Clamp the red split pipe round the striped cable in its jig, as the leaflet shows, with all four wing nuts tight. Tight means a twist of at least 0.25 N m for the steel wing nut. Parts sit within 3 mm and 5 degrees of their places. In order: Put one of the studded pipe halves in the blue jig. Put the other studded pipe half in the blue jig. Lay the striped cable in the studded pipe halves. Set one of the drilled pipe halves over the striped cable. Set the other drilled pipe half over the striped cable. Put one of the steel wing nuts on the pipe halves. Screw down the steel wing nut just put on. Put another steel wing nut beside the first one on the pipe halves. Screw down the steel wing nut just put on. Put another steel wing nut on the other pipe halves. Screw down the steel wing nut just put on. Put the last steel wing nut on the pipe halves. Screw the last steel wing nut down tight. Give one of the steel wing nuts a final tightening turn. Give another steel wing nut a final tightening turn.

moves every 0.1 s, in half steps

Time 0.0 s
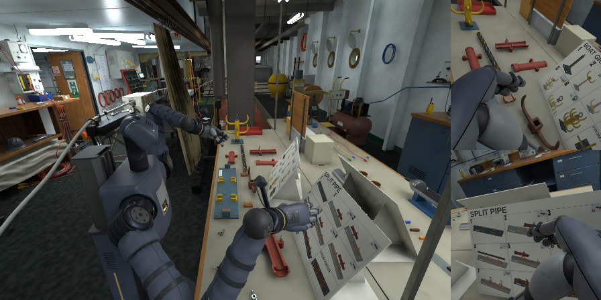C522 R550610392517555582598485490096t515488623i521606624m504606625r487607622l472604602e476652332 L496593516573566485480501402096t515512623i521394624m504394625r487393622l472396602e397558553

hold
R500496500 L500496500
R500490500e500490500 L500490500e500490500
R500480500e499480499 L500480500e500478500
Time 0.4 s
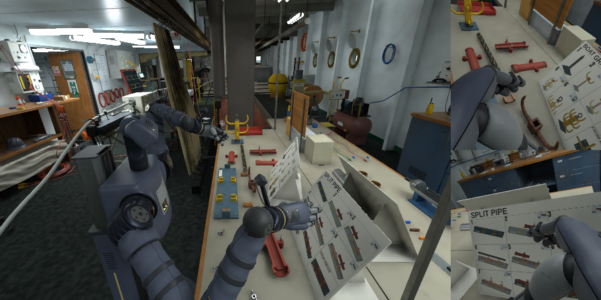C522 R551608392517555582598485490096t515488623i521606624m504606625r487607622l472604602e476651332 L496592516573566485480501402096t515512623i521394624m504394625r487393622l472396602e397557553

R500470500e497470500 L500472500e500468500
R500462500e500464500 L500462500e500462500
R500454500e503458500 L500454500e500460500
R500450500e506454500 L499450501e497460500
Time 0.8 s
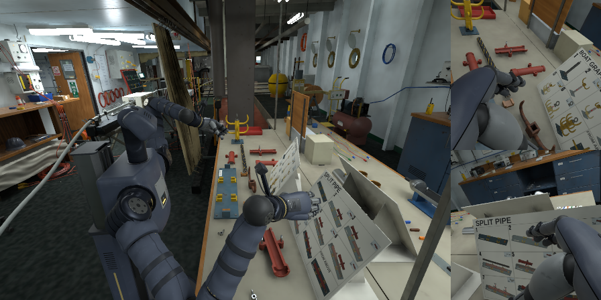C522 R551599392517555582598485490096t515488623i521606624m504606625r487607622l472604602e476643332 L496583516573566485480501402096t515512623i521394624m504394625r487393622l472396602e397549552

R500452500e503454500 L497452500e497460500
R499458499e500458500 L499458499e500458500
R499460499e499460499 L500460500e500458500
R500460500e500460500 L500460500e500458500
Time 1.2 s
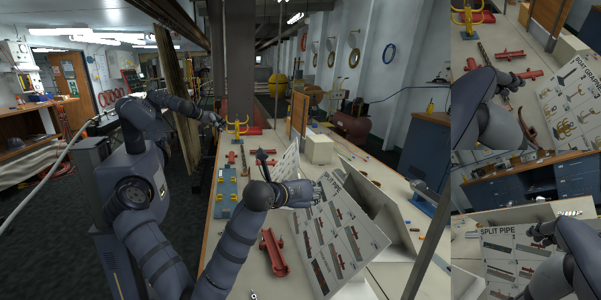C522 R550590392517555582598485490096t515488623i521606624m504606625r487607622l472604602e477634332 L496573516573566485480501402096t515512623i521394624m504394625r487393622l472396602e397540552

R500458500e500458500 L500458500e500458500
R500456500e500458500 L500456500e500458500
R500460500e500460500 L500460500e500458500
R500460500e500460500 L500460500e500458500
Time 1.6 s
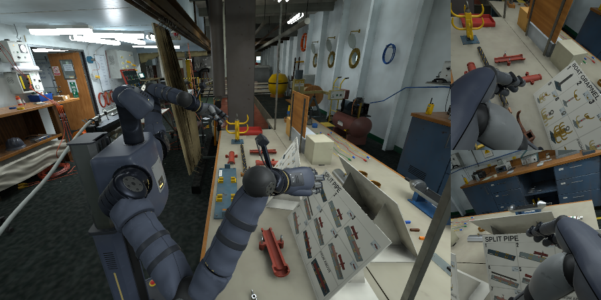C522 R550580392517555582598485490096t515488623i521606624m504606625r487607622l472604602e477624332 L496564516573566485480501402096t515512623i521394624m504394625r487393622l472396602e397531552

R500458500e500458500 L500458500e500458500
R500458500e499458499 L500458500e500458500
R499460501e499460499 L500460500e500460500
R499460501e500460500 L500460500e500460500
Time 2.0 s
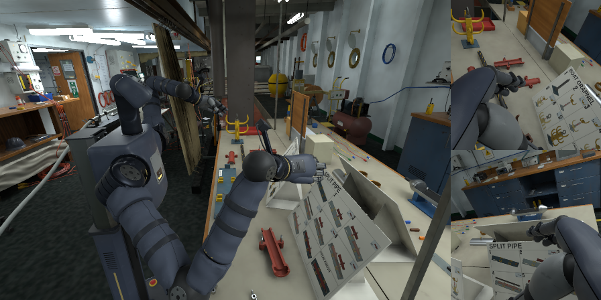C522 R550571392517555582598485490096t515488623i521606624m504606625r487607622l472604602e477615332 L496555516573566485480501402096t515512623i521394624m504394625r487393622l472396602e397521552

R500460500e500460500 L500460500e500460500
R500460500e500460500 L500460500e500460500
R500460500e500460500 L500460500e500460500
R500460500e500460500 L500460500e500460500
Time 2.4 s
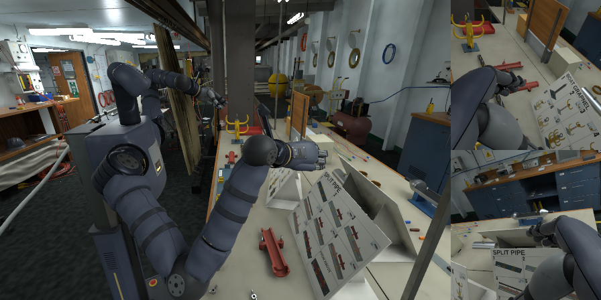C522 R550562392517555582598485490096t515488623i521606624m504606625r487607622l472604602e477606332 L496546516573566485480501402096t515512623i521394624m504394625r487393622l472396602e397513552

R500460500e500460500 L500460500e500460500
R500460500e500460500 L500460500e500460500
R500462500e499462501 L500462500e501460501
R499468499e494466500 L500468500e503460503
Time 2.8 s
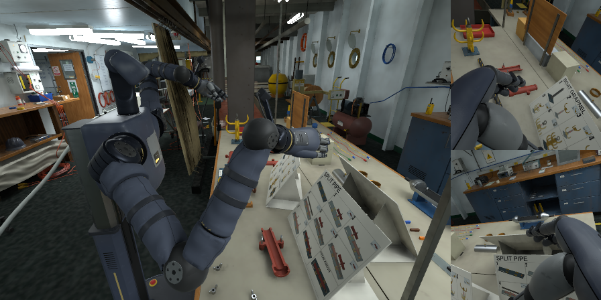C522 R550554392517555582598485490096t515488623i521606624m504606625r487607622l472604602e477597332 L496537516573566485480501402096t515512623i521394624m504394625r487393622l472396602e397504552

R500478500e494474500 L500478500e503466503
R500488500 L500488500e501482501
hold
hold
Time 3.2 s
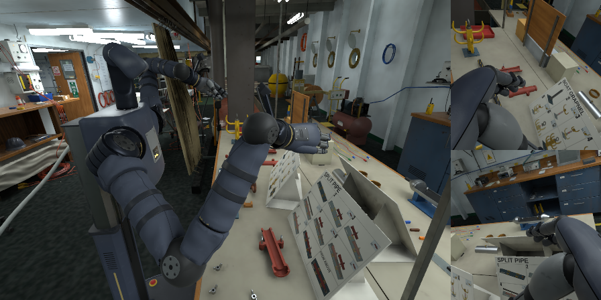C522 R550552392517555582598485490096t515488623i521606624m504606625r487607622l472604602e476594332 L496535516573566485480501402096t515512623i521394624m504394625r487393622l472396602e397499553

hold
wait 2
R499498501501500501500
R497498503507500501500
R496496507513498504500e493506496
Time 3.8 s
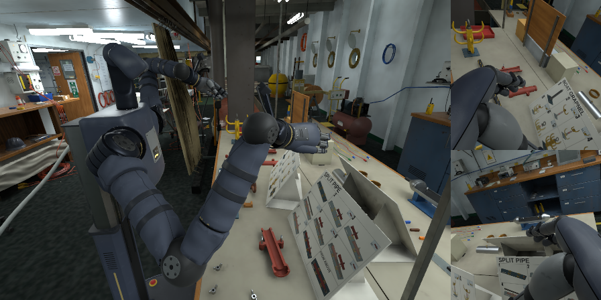C522 R550551393517554583598486489096t515488623i521606624m504606625r487607622l472604602e476595332 L496535516573566485480501402096t515512623i521394624m504394625r487393622l472396602e397499553

R492496511521498507500e489504492
R486494514528498511500e483510492
R483492517538496516500e480512492
R482486516545496520500e477514492
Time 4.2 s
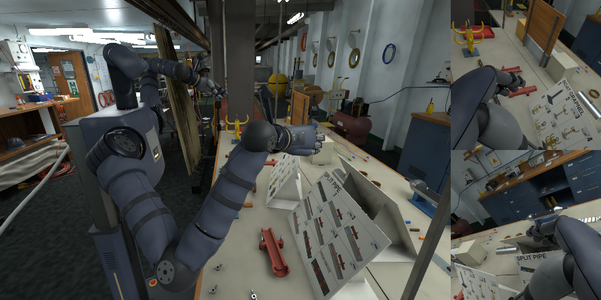C522 R547549396511536593599497489096t515488623i521606624m504606625r487607622l472604602e472596330 L496535516573566485480501402096t515512623i521394624m504394625r487393622l472396602e397499553

R479484513551496525500e475516489
R476482510558494530500e469516486
R475478506565492534500e465518484
R476474499572492541500e462516484
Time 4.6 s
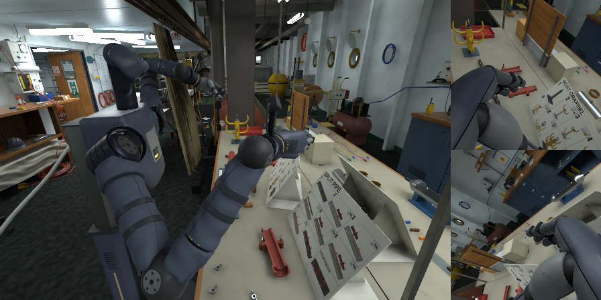C522 R542544399503494600597522498096t515488623i521606624m504606625r487607622l472604602e466600327 L496535516573566485480501402096t515512623i521394624m504394625r487393622l472396602e397499553

R479474490576490548500e459516484
R482476479582488554500e455514483
R487480467586486558500e452514483
R496484456589486564500e450510482
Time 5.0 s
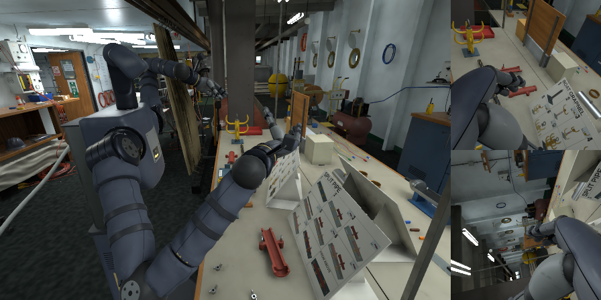C522 R538536394510439579581551530096t515488623i521606624m504606625r487607622l472604602e456603323 L496535516573566485480501402096t515512623i521394624m504394625r487393622l472396602e397499553

R504494445595484569500e450506482
R508508438598484572500e448506482
R516524431600484575500e448502482
R521540428603484575500
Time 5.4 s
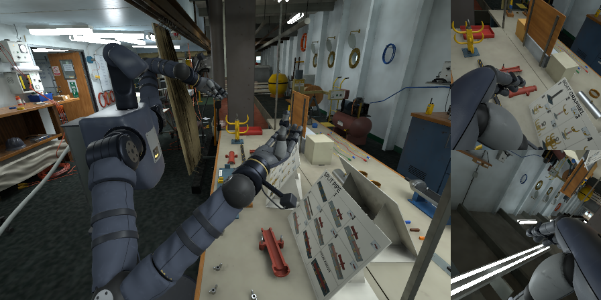C522 R542537378547415524545546577096t515488623i521606624m504606625r487607622l472604602e444604318 L496535516573566485480501402096t515512623i521394624m504394625r487393622l472396602e397499553

R524560428605486576500
R521578431606490575500
R516596436606494575500
R508610443607498574500e455484483
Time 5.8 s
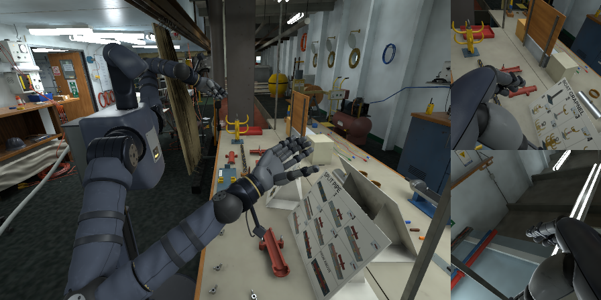C522 R548555360587458474525491596096t515488623i521606624m504606625r487607622l472604602e433602315 L496535516573566485480501402096t515512623i521394624m504394625r487393622l472396602e397499553

R499620451605506571500e458480483
R486628458602512568500e460478483
R473630467596518565500e465476484
R462630476589524564500e469476486
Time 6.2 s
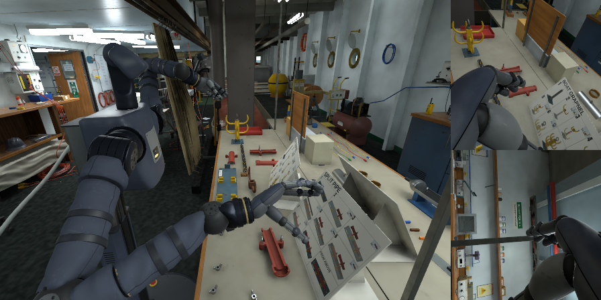C522 R545586350587534463550443566096t515488623i521606624m504606625r487607622l472604602e424597311 L496535516573566485480501402096t515512623i521394624m504394625r487393622l472396602e397499553

R450624482582530559500e473474487
R442616487574534557500e477474486
R435606494565536554500e482474487
R431594496558538549500e483474489
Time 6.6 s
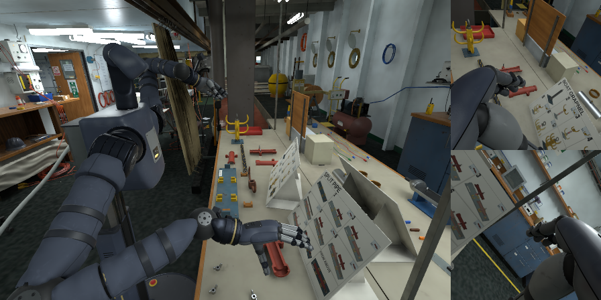C522 R531614348553582481585449515096t515488623i521606624m504606625r487607622l472604602e418592308 L496535516573566485480501402096t515512623i521394624m504394625r487393622l472396602e397499553

R429582497548538545500e487476490
R431570501538536541500e490478490
R434558501531534537500e494478492
R442546501525530531500e496482493
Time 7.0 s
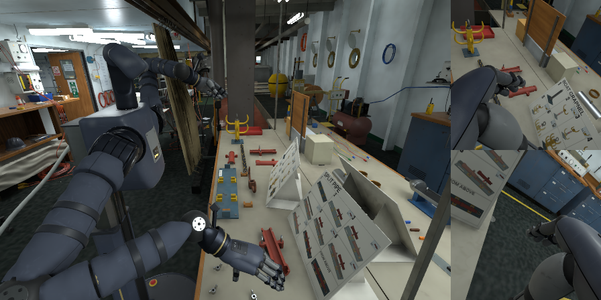C522 R515631349522598499595479477096t515488623i521606624m504606625r487607622l472604602e415588307 L496535516573566485480501402096t515512623i521394624m504394625r487393622l472396602e397499553

R451538501518526527500e497486494
R459528501513520521500e499488496
R469520500510514516500e499488496
R480510500506510511500
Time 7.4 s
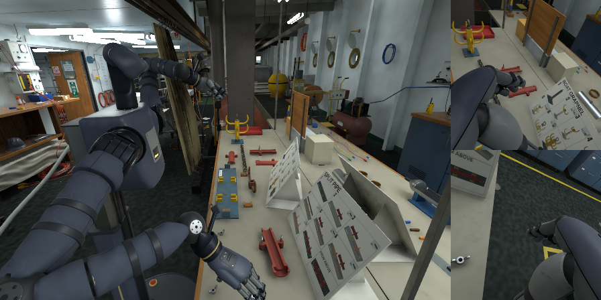C522 R505638349506599509592498461096t515488623i521606624m504606625r487607622l472604602e414585306 L496535516573566485480501402096t515512623i521394624m504394625r487393622l472396602e397499553

R492504500
hold
hold
R500502500t500501500i500499500m500499500r500499500
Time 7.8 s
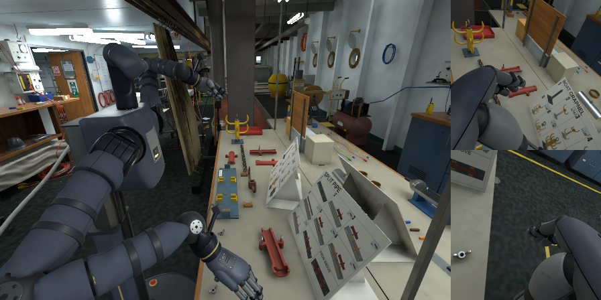C522 R504638349504599509591500459096t515488623i521606624m504606625r487607622l472604602e414585306 L496535516573566485480501402096t515512623i521394624m504394625r487393622l472396602e397499553

R500518500t500509501i500491501m500491500r500491500l500493504
R500538500t500511501i500487501m500488500r500488500l500491505
R500558500t500515501i500486501m500488500r500488500l501491504
R501570501t500508500i500495500m500489500r500489500l501491504
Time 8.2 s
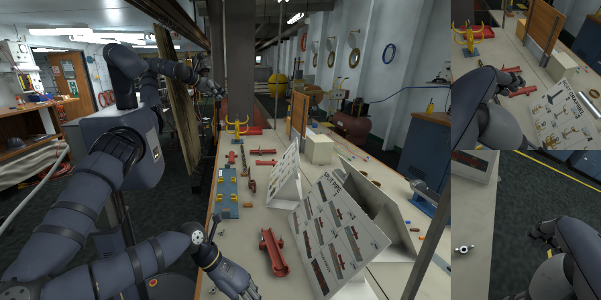C522 R503648349504599509591500459076t515501624i521591626m504594625r488594622l472595607e414588307 L496535516573566485480501402096t515512623i521394624m504394625r487393622l472396602e397499553

R500560500t500509501i500497500m500498500r500494500l500495502
R500540500500500497500t500503500i500498500m500498500r500498500l500496502e493518510
R500518500t500507500i500497500m500499500r500498500
R499504501500500500500t500516499i500492500m500495500
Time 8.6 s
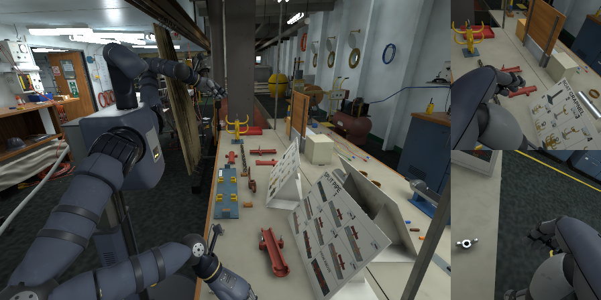C522 R504656349505599509591499459066t515508625i521589626m504590625r488589622l473590609e413593310 L496535516573566485480501402096t515512623i521394624m504394625r487393622l472396602e397499553

Rt500501500i500499500m500499500
R500500500t500495500i500500499m500498500
Ri500502500
B500500501
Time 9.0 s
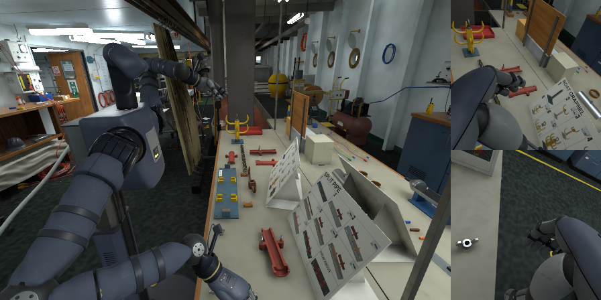C522 R504656350505599509591500459065t515507625i521587625m504588625r488588622l473589609e413593310 L496535516573566485480501402096t515512623i521394624m504394625r487393622l472396602e397499553

B501500508
B503500521
R501500501 L499500501 B505500536
R503500503 B507500549
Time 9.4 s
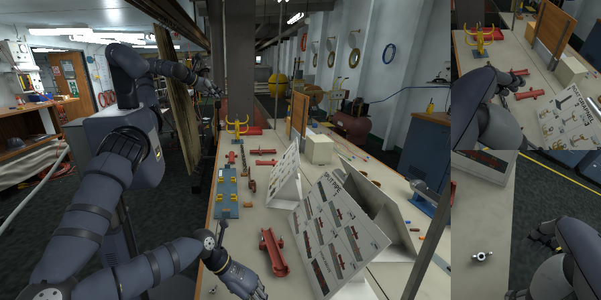C522 R512656358504599510594500466066t515506625i521587626m504588625r488588622l473589609e421593311 L491535523574566491488501401096t515512623i521394624m504394625r487393622l472396602e391499552

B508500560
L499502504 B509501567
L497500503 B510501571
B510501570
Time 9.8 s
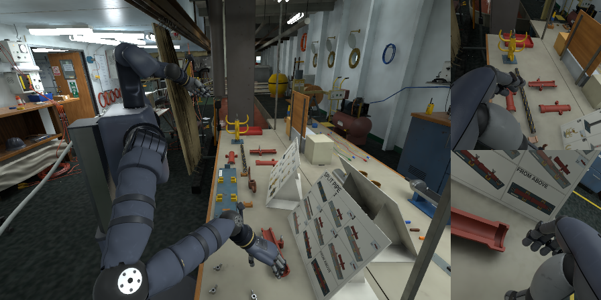C522 R530656383502599510599500486066t515506625i521587626m504588625r488588622l473589609e450594318 L475535541574566507508501400096t515512623i521394624m504394625r487393622l472396602e372500549

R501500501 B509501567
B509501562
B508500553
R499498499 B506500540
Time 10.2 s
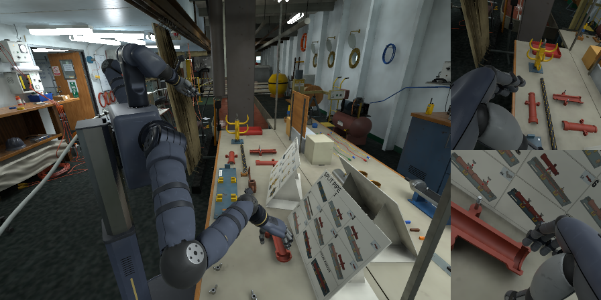C522 R541656408500599510600500504066t515506625i521587626m504588625r488588622l473589609e476594330 L459535553572566520526501403096t515512623i521394624m504394625r487393622l472396602e355500542

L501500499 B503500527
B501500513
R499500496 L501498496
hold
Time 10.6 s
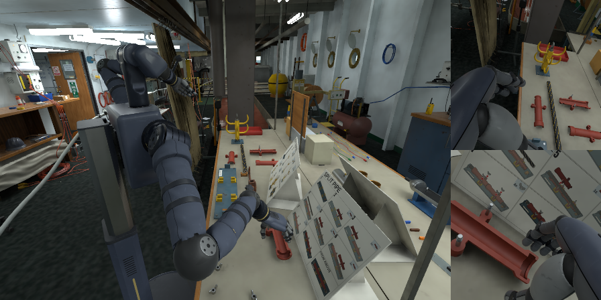C522 R542656412500599510600500508066t515506625i521587626m504588625r488588622l473589609e482593334 L455535555571566522529501404096t515512623i521394624m504394625r487393622l472396602e351499540

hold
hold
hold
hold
